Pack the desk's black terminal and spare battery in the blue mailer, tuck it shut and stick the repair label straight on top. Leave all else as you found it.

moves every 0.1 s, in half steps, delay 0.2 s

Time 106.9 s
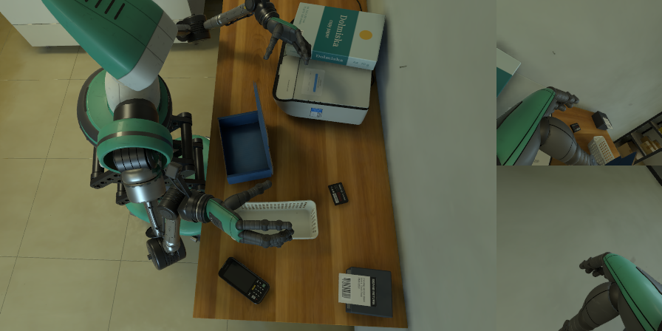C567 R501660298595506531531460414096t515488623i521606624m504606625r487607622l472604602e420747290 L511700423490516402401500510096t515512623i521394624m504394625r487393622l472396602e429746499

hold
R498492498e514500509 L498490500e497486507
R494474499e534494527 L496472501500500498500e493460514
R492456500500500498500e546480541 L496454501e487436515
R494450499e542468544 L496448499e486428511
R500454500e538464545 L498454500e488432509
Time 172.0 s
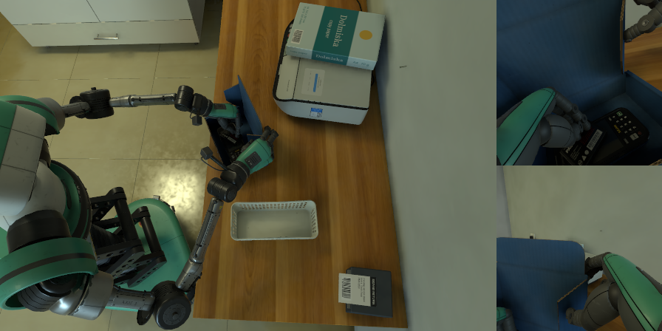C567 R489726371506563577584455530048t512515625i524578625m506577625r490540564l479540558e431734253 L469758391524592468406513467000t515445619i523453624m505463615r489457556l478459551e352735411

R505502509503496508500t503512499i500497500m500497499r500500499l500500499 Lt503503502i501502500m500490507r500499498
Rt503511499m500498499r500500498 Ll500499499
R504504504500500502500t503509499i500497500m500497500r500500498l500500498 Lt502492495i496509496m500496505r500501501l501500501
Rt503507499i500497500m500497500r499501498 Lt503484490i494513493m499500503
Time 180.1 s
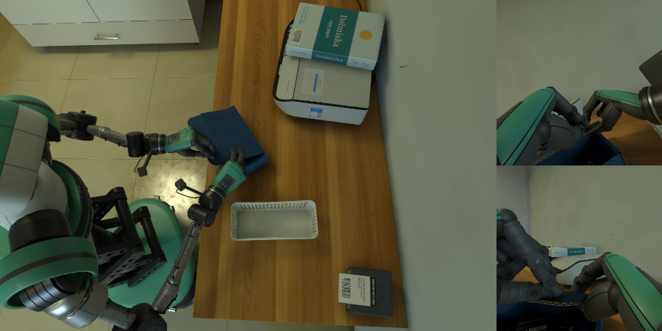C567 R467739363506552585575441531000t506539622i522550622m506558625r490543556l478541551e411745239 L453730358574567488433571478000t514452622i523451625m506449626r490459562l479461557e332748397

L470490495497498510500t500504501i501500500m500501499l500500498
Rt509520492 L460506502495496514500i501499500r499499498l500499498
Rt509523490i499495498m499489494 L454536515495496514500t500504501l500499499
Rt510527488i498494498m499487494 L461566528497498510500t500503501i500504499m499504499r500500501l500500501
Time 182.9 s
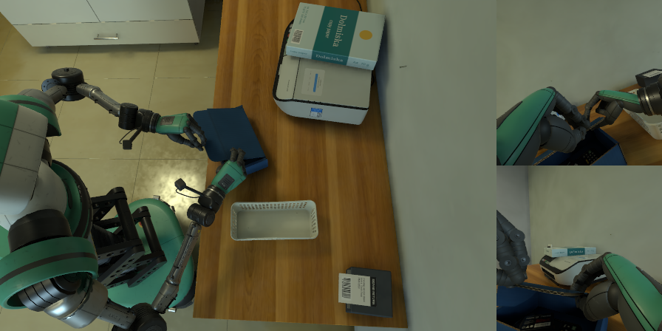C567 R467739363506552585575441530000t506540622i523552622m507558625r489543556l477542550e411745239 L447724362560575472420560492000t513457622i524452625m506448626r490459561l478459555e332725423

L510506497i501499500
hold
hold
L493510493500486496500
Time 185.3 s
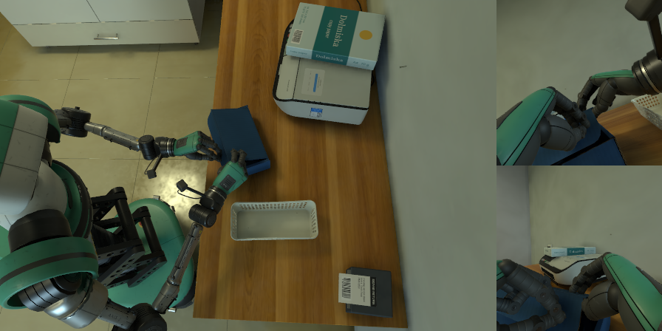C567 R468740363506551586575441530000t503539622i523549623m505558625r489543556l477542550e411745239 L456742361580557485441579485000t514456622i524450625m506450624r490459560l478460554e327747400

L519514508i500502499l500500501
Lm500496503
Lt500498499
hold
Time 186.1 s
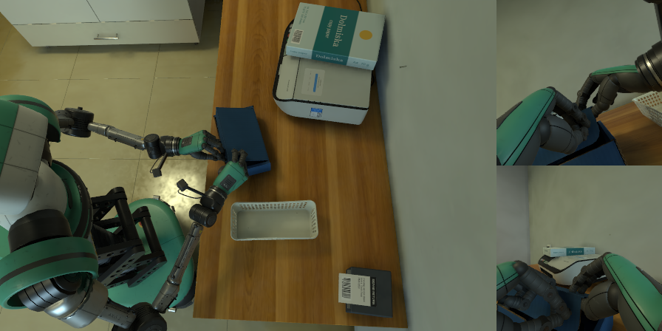C567 R469740363507551585574440530000t504539622i523550623m505558625r489543556l477542550e411745240 L460742362580557483441579487000t516460623i525450625m505455622r490458560l479460555e329747400

R478514502500500498500 L521518506
R472516501500498498500 L514518503
R470520501500496498500 L512516503m500489506
R472526503500496498500 L514514505
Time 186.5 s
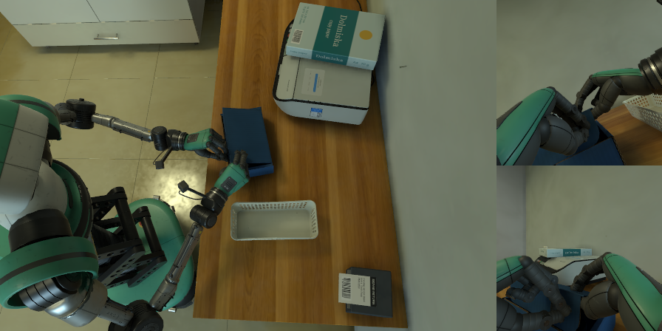C567 R470742362512550586573437527000t505542622i522553624m510559626r489543556l477542550e408747241 L462744362578557473440580494000t516462623i523453624m505460619r490458560l479460555e332743406

R474528503500496498500 L512510505t500496499m499487507
R474526503 L508506503
R478524502496496504500 L502500502i501497501
L496494504
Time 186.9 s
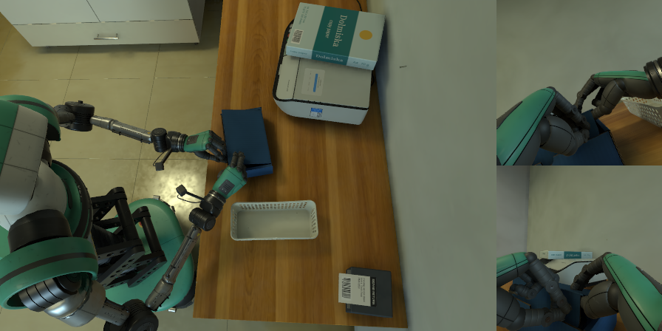C567 R468745362514546587570433525000t505543621i523555624m511561626r489543556l477542550e403749242 L461747362577558473439579493000t516463623i523454624m505462618r490458560l479460555e331744405

L489488507
R488514503 L478478514500500502500t500497499
R492510503 L474470521499500506500t500498499
R498504502493498505500 L493456531499502512500
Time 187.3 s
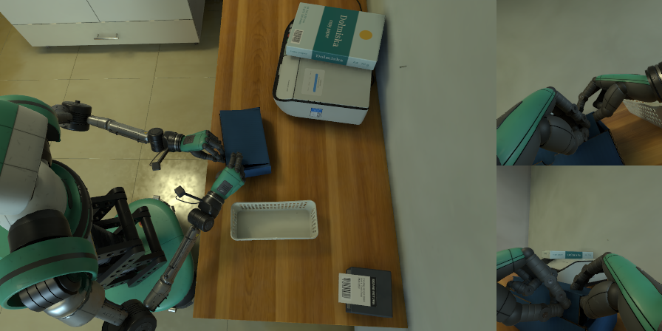C567 R466746362513546588569432525000t506543622i523554624m511562626r489543556l477542550e402750241 L458746362577558474439579493000t516461623i524451625m505458621r490458560l479460555e328744405

R500502502 L518446544498502518500t501494498i499503499m500502499
L536462556500500520500t503482492i497509496m500509495
R500506500 L544486563498500520500t505472485i496515492m499514491r499500498l500499499e545422555
L538508556499500514500t504481490i497511495m500508495r499500497l500499498e533446534
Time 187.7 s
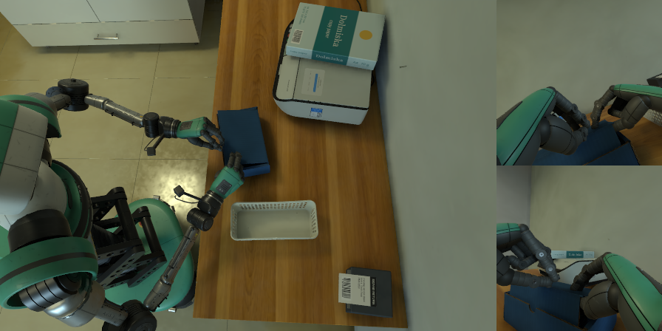C567 R466745362513547588570433525000t506542622i522553624m511561626r489543556l477542550e402750241 L458736370571565473432573493000t516458622i524451625m504450625r490458560l479460555e331732418

L528520543499500510500t502491496i500508497m499502499
R500502502493500505500 L519522528499500506500t501500499i502504498m499498501r500499497l500499498
R500500502 L512516517500500504500t500507502i499500500m502494503l500499498
R500502500 L505510507r500499499l500500499
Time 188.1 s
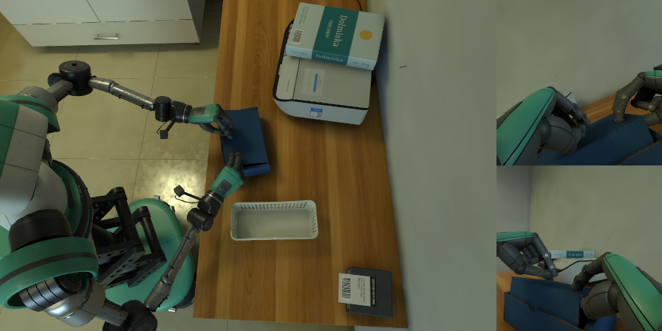C567 R466745362512547588570434526000t506542622i522553624m511561626r489543556l477542550e403750241 L465739380564571472425565492000t516454620i525450625m503455622r490458558l478459553e338720426

R500504500t513528486i498489495m494481491 Li500501500r500500502l501501501
R500504500496498504500 Lm500499501r500501503l501501502
Ll501501502
Lt500503501r500501502
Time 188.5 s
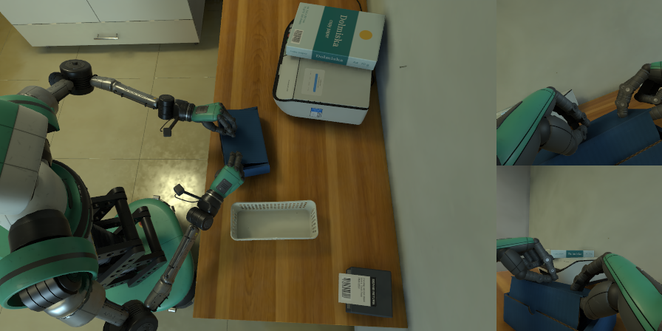C567 R466744363512547587571434526000t505542622i522553624m509561626r489543556l477542550e403749241 L467741382564572472424564492000t516457621i525449626m505450624r490458558l478459552e339719427

R500506500494502503500t511522491i499493497m498484493 L500502500m500501500l500500501
R498502502491506507500t504508498i500497499m500494498 L504502500500508500500t500502501
R498498502491510509500t500499500i500501500m500501500 L506502501500516500500i499502500
R500494500493508507500t501499500i500501500 L506502501
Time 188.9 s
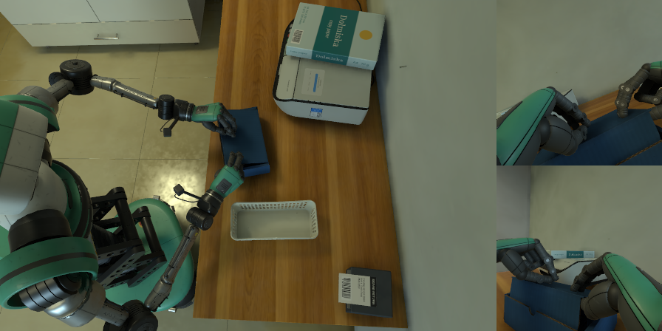C567 R466744363512548587571434526001t504541622i522553624m507561626r489543556l477542550e403749241 L467741382563572472424564493000t516457621i525449626m505450625r490459560l478460554e339719427

R505492494t501499500i500502500m500502500 L502502500500504500500m501501499
R504492484t502499500i500503500m500503500
R505492474t504496500i500506501m500504500r500499502l500499501
R509494457498500500500t508495500i501506501m499501499r500498504l501498504
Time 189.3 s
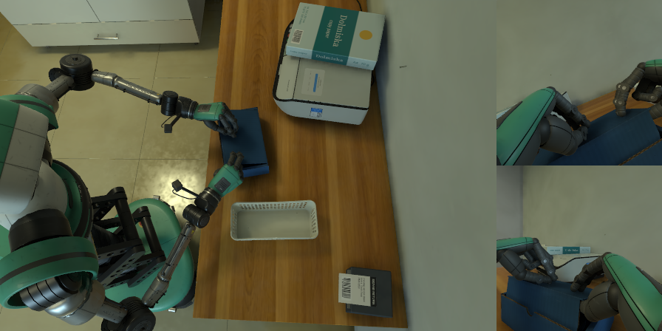C567 R466744362514551585574438525008t503536623i522554624m508563626r489543556l477542550e401751243 L468741382561572467423564498000t516458621i524450625m506451625r490459560l478460554e341715428

R512492445498502500500t511496500i501505501m499499499r501497505l501498506
R513486453494508497500t511498501i501503501r500499506l501499503 L498504500
R513480471488516497500t509501501i501502501r500500504l501498503 L496508500
R513476487483524494500t507504500r500501503l501499503e475518528 L494520501
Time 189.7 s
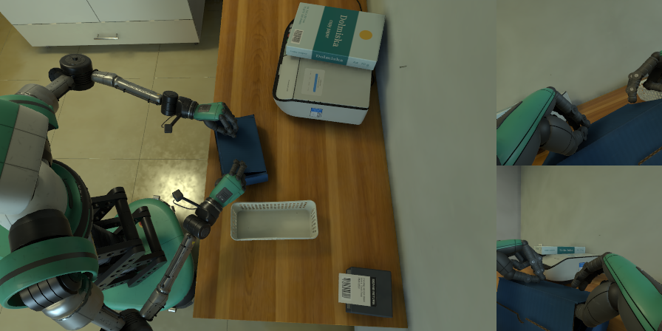C567 R468743353516552584575438525021t512527624i523561625m507564625r490541560l478540555e401748235 L468741382561572467423564498000t516458621i524451625m506451624r490459560l478460554e341715428

R513474495481528494500t504507499i500501500r500500502l501500504e475524546 L492536503
R514470497481528492500t502509499r500500502l500500502e478524554 L494544501
R514470497481526492500t502511498l500500501 L496548498t500494497i498507497m499507497l501500501
R512470499483526494500t501513498r500499501 L496554498t499498500i497510497
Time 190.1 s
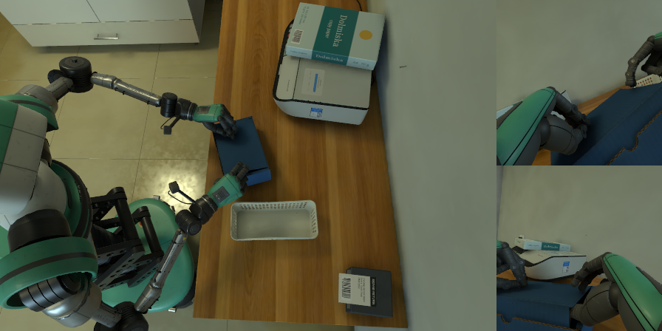C567 R472739350532561573576438519026t518523625i524563625m506564625r490541565l479539559e396751240 L466744382562572467424565498000t517454620i525448626m506450625r490459560l478460554e340717428

R512474499484524496500t501515497 L498564500t499503502i498508497m500507499r500500501
R512476501488516497500t501516497 L498566500i497508497
R504504502500500500500t502518497 L504504502500500500500t499504503r500500501l500501501
R502512502504494504500t504518497 L506504501
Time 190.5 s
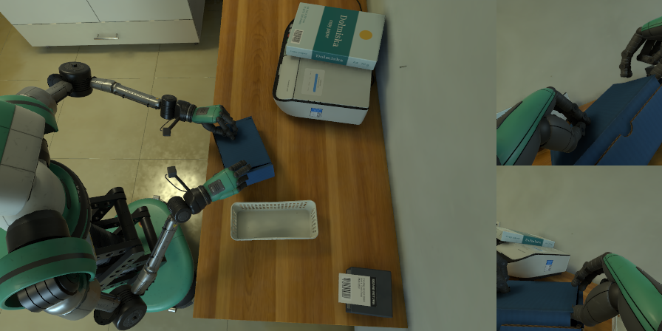C567 R475735349547567558575435514026t515523625i524563625m506564625r490540566l478539559e392755251 L466744382564569467426568498000t517450619i527446627m507444626r490459561l479460555e339720426

Rt504515497 Lt499503502r500500501
Rt504510497 Lt499501501
Rt504508497 Li497508497
R498500502t504507498
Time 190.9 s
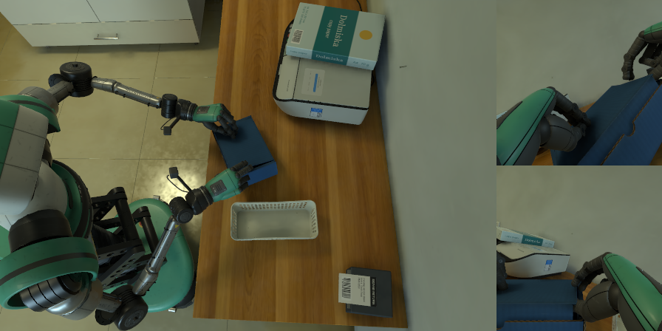C567 R475736349546566559575436514015t514534624i524563625m506564625r490540566l478539559e393755251 L467743382565569467427568498000t516452620i526449626m507448627r490459562l478461556e338720426

Rt504505498
Rt505504499 Lt499501501
Rt505503499
Rt505503499
Rt505502499 Li496508497
hold
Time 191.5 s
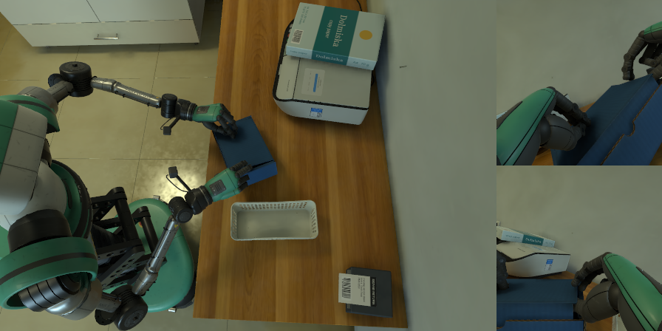C567 R475736349545567559575436514015t514534623i524563625m506564625r490540566l478539559e393755251 L466743382565569467427568498000t516452621i526449626m507447627r490459562l478461556e338720426

R500504500502500500500t506502500 L503514494
R502512496506500503500 L503516492
R503522490510500505500 L503518488
R506530485512500505500 L506520485t500501501
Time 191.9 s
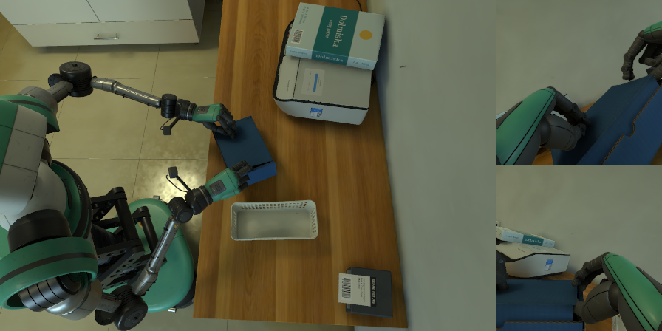C567 R475736349546566559575436514017t514532624i524563625m506564625r490540566l478539559e392755251 L466743382565569467427568498000t516452621i525448626m507448627r490459562l478461556e338720426

R506534485512500505500t506503499 L506522481
R506536485514500505500 L506522481
R505536486514500505500t506503500 L506522483
R503534490512500505500t506503500 L506522483
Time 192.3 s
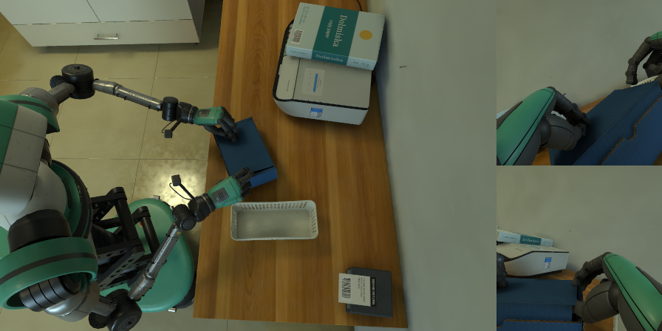C567 R476741345544563564577437509018t515531624i524563625m506564625r490540566l478539559e388755248 L467744380565569467427568498000t516452621i525449626m507448627r490459562l478461556e339722424

R503528492510500505500 L506520485
R502520496508500505500 L503520488
R500512500 L503516492
L501512494
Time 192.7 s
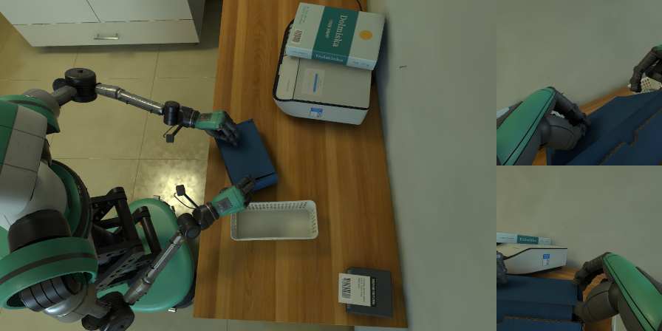C567 R477747343542558570579439504018t515531624i524563625m506564625r490540566l478539559e383755246 L468746377565569467427568498000t516452621i525449626m507448627r490459562l478461556e341725423

Rt507502500 L502504496
L504498496
L504490496
R500502502 L502486498
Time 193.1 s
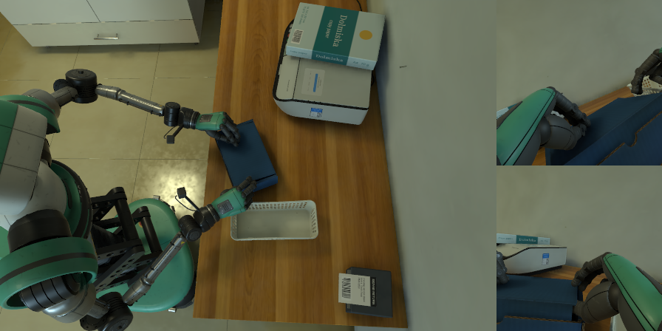C567 R477749342541558571579439503018t515531624i524563625m506564625r490540566l478539559e382755246 L469746377565569467427568498000t516453622i525449626m507448627r490459562l478461556e341725422

Rt502501499 L500488500t500499500i498505498m499504497
Rt500501499 L500494500t500497500i498504498
Rt498500500 Lt500496499i497505498m499505497r500500499
Rt497499500 Lt501496499m500506497l501499499
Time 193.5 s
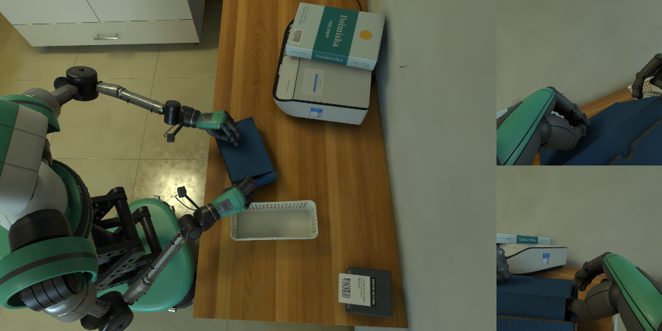C567 R477749343541558571579439503017t520532624i524563625m506564625r490540566l478539559e383755247 L469744377564569467426567498000t516454622i525450626m506450626r490459562l478461556e342723424

Lt501495498i497507497m500506496
Rt496498500 Lt501494498i498508497m500507496
R500502496t495497501 L500498498500496502500t501493497i498509496r500500499
R503500492t495497501 L502498496500488502500t500499500i499506498m499505497r500500497l500500498
